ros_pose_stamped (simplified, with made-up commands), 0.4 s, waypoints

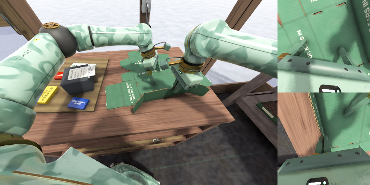R 538 -28 57, 3 4 -100, 80 60 5, 3. L 638 80 18, 2 -41 -91, -100 -6 0, 109. Base. Camera 237 27 372, 56 22 -80, 37 -93 0
right_pose: {position: {x: 0.5377, y: -0.0276, z: 0.0568}, orientation: {x: 0.449, y: 0.893, z: 0.025, w: 0.004}}
right_gripper: {position: 0.0028}
left_pose: {position: {x: 0.6375, y: 0.0799, z: 0.0178}, orientation: {x: 0.710, y: -0.672, z: 0.155, w: 0.145}}
left_gripper: {position: 0.1090}
base: {forward: 0.0000, left: 0.0000, turn_left: 0.000}

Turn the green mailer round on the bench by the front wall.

right_pose: {position: {x: 0.5205, y: -0.0285, z: 0.0552}, orientation: {x: 0.525, y: 0.851, z: 0.022, w: 0.005}}
right_gripper: {position: 0.0002}
left_pose: {position: {x: 0.6379, y: 0.0670, z: 0.0195}, orientation: {x: 0.687, y: -0.696, z: 0.151, w: 0.146}}
left_gripper: {position: 0.1100}
base: {forward: 0.0001, left: 0.0000, turn_left: 0.000}
